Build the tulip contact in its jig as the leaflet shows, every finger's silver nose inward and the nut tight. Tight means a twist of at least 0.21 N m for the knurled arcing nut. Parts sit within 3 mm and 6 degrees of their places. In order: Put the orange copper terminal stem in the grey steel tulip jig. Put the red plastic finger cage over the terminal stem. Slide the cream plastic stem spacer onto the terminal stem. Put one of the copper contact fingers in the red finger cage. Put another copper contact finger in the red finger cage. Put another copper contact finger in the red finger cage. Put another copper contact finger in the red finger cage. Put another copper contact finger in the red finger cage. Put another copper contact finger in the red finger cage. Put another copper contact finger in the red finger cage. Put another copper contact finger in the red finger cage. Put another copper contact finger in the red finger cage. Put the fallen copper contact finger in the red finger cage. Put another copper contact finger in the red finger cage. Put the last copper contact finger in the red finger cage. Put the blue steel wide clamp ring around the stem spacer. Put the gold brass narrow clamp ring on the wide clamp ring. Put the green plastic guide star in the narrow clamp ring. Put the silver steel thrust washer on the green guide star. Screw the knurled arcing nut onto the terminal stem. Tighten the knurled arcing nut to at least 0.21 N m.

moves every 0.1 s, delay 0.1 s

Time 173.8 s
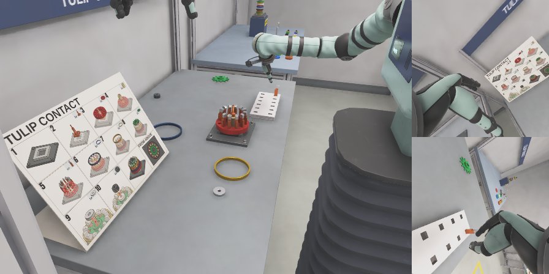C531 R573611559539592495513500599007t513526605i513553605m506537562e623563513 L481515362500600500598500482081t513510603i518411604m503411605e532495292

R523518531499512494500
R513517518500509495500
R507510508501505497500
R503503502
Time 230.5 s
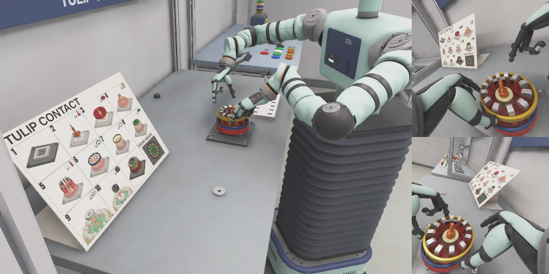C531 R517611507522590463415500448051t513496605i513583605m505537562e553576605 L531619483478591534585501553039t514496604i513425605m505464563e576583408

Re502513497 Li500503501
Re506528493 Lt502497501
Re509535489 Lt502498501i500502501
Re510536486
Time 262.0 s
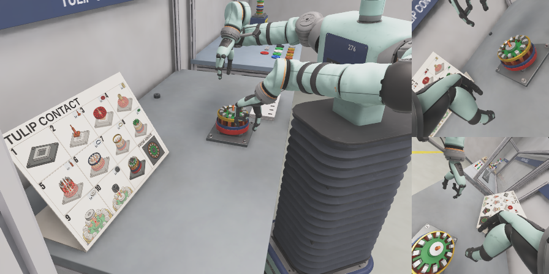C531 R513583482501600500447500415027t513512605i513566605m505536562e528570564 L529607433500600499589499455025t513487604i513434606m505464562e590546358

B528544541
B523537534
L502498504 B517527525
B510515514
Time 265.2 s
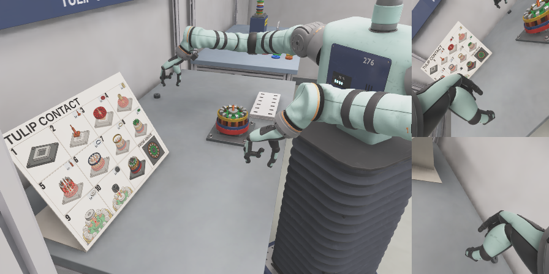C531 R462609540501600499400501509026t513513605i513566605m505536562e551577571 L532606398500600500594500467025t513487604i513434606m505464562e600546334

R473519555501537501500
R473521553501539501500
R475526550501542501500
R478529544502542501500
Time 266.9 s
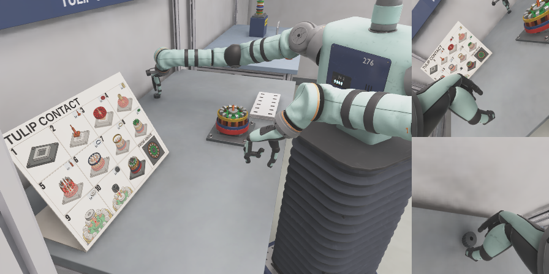C531 R445632575500600500455500589026t513513605i513565605m505536562e531584552 L532606398500600500594500467025t513487604i513434606m505464562e600546334

hold
R499503500
R498508501
R499509501
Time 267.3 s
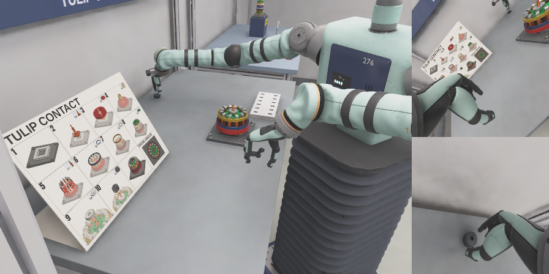C531 R444633575500600500455500589026t513513605i513565605m505536562e530584550 L532606398500600500594500467025t513487604i513434606m505464562e600546334

R501508500
R502504500
hold
hold
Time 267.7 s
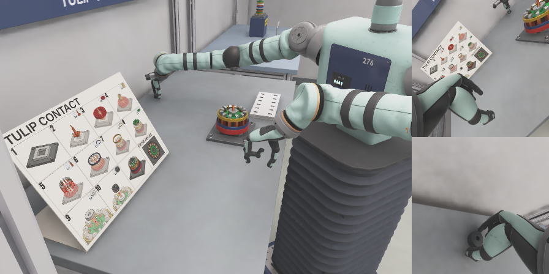C531 R444637576500600500455500589026t513513605i513565605m505536562e530585549 L532606398500600500594500467025t513487604i513434606m505464562e600546334

Rt500503500i500497500
Rt500505500i500495500
Rt500505500i500495500
R501498499500501500500t500505500i500495500
Rt500505500i500495500
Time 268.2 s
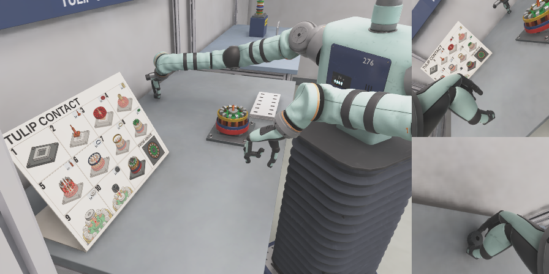C531 R444637576500600500456500590018t513518605i513560605m505536562e529585549 L532606398500600500594500467025t513487604i513434606m505464562e600546334

Rt500505500i500495500
R502497500t500505500i500499500
Rt500503499i500496499
Rt500507498i501492498m500500498
Rt500509497i501489497m500500497
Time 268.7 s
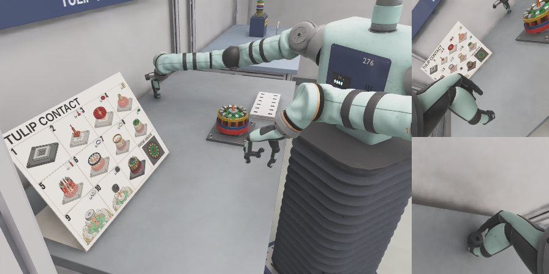C531 R444637576500600500456500590015t513520605i513559606m505536562e529585548 L532606398500600500594500467025t513487604i513434606m505464562e600546334

hold
Rt500510498i501490498m500500497
Rm500500497
Rt501510498
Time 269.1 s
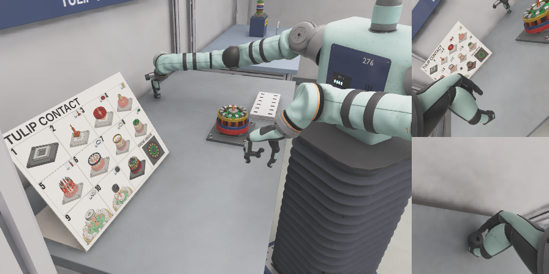C531 R444637576500600500456500590014t513521604i513558605m505537558e529585548 L532606398500600500594500467025t513487604i513434606m505464562e600546334

Rm500500497
hold
hold
R502490499m500500498
R503481497500497500500
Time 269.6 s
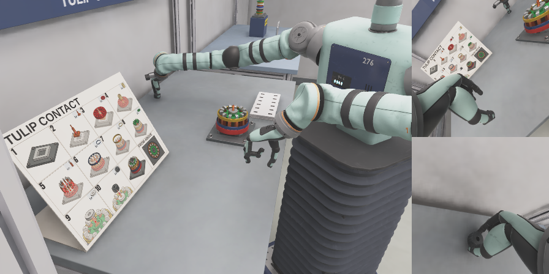C531 R444636576500600500456500590014t513521605i513558605m505537555e529585549 L531606398500600500594500467025t513487604i513434606m505464562e600546334

R507474488500486500500
R513471478500475501500m500501498
R520477466500466500500
R525487456499459499500
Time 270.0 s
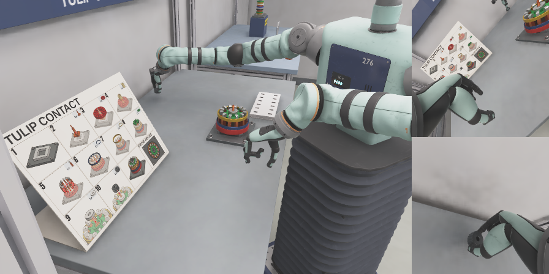C531 R447626569499600501434499575014t513521605i513558605m505537553e540584561 L531606398500600500594500467025t513487604i513434606m505464562e600546334

R527495450499455499500
R527499449499455500500
R527501448499457499500
R526500450499461499500
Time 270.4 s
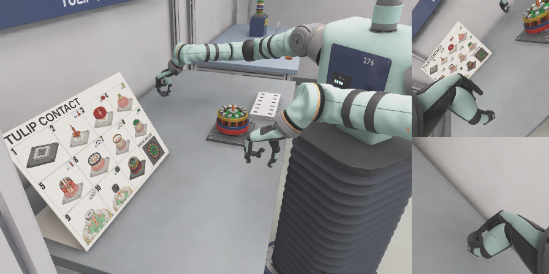C531 R458625547500600501402499518014t513521605i513558605m505538552e552583570 L532606398500600500594500467025t513487604i513434606m505464562e600546334

R521498459498470500500
R516496470498480499500
R510497484499490499500
hold
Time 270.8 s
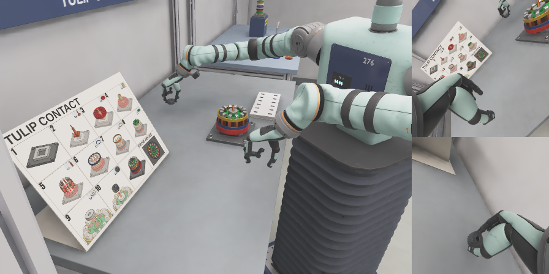C531 R466625532500600501402500479014t513521605i513558605m505538552e554582571 L532606398500600500594500467025t513487604i513434606m505464562e600546334

hold
hold
R501495499 L502497500
R501490499e498486501 L502491500e502497501
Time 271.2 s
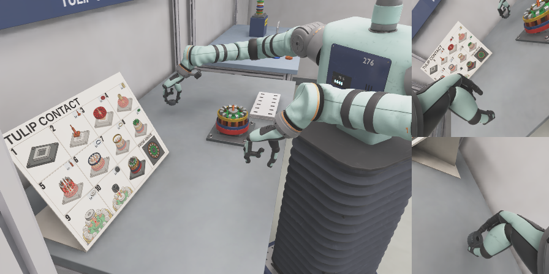C531 R466625531500600500402500479014t513521605i513558605m505538552e554582571 L532606398500600500594500467025t513487604i513434606m505464562e600546334

R502483499e499475502 L502484499e503492502
R503476500499500501500e499470502 L502478499500500501500e504485503
R502473500e498469502 L503474500e504482503
R502473500500500500500e497470501 L502473500e503482503
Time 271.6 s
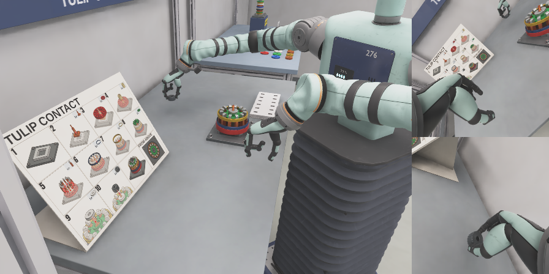C531 R466617531499600499402499478014t513521605i513558605m505538552e554569573 L532598398500600500594500467025t513487604i513434606m505464562e602540335

R501478500e498476500 L501479500e502484503
R500480500e498479499 L500482499e502485503
R501480499e499479499 L501481499e502484503
R502479499e499478499 L502480500e502483503
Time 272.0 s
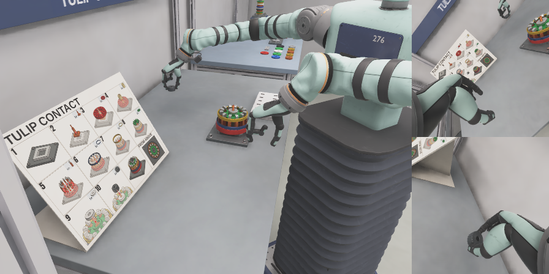C531 R466608531500600499402499478014t513521605i513558605m505538552e553558573 L531589398500600500594500467025t513487604i513434606m505464562e603532336

R502477500e499477499 L502479500e502483503
R502477500e499476499 L502478499e502482503
R502478500e498476499 L502479499e501482503
R501480499e498477499 L501480499e501484502
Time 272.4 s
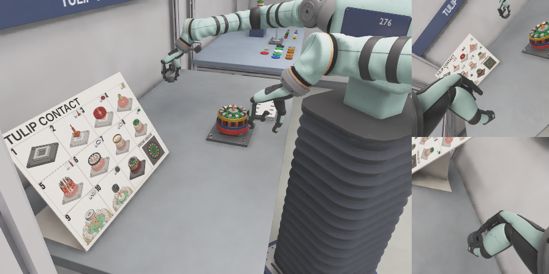C531 R466598531500600499402500478014t513521605i513558605m505538552e553547573 L532579398500600500594500467025t513487604i513434606m505464562e604524337

R501480499e498478499 L500481499500500500500e500486502
R501483500e498480499 L501485500e500488502
R502490500e498484498 L502491500e500492502
Re498492498 L502496499500500500500e499499501
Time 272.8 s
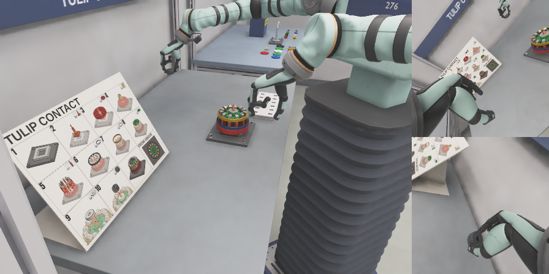C531 R466591531500600499402500478014t513521605i513558605m505538552e553538573 L531573398500600500594500467025t513487604i513434606m505464562e605518338

hold
hold
hold
hold
